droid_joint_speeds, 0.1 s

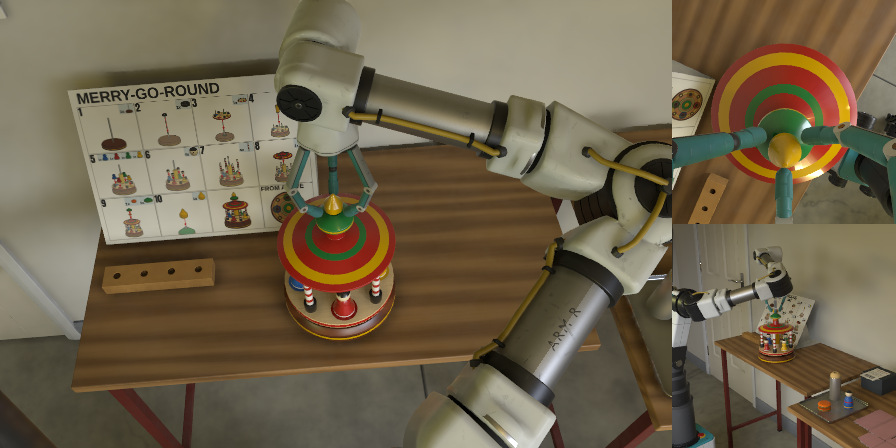R joints 123 54 -90 119 114 -100 -102, 506 -215 264, 0 0 -100, -98 19 0, 35, tips 0 -24 199, 20 12 199, -21 12 199. Torso joints 261. Base. Camera -40 -152 979, 58 -7 -81, -18 -98 -4

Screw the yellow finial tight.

[-0.10, 0.00, 0.15, 0.00, -0.02, -0.08, -1.97, 0.80, 0.000, 0.000, 0.000, 0.000, 0.000, 0.000, 0.000, 0.000, 0.000, -0.003, 0.000, 0.000, 0.00]
